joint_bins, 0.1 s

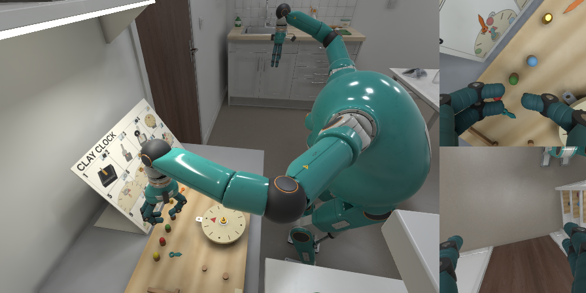R joints 7 107 47 96 -70 114 112, 386 -471 263, 0 0 -100, 0 100 0, 126, tips 0 -75 146, 12 74 147, -12 74 147. L joints 69 92 -37 81 -91 91 -121, 518 532 80, 5 7 -100, -64 -76 -9, 18, tips 0 18 129, 12 -17 130, -12 -17 131. Torso joints 385. Base. Camera 208 841 645, 30 -73 -61, -93 -36 -3

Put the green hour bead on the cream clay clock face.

128 128 128 128 128 128 128 255 128 128 128 128 128 128 128 128 128 126 128 128 128 128 126 128 36 128 128 128 128 128 128 128 128 128 128 128 128 128
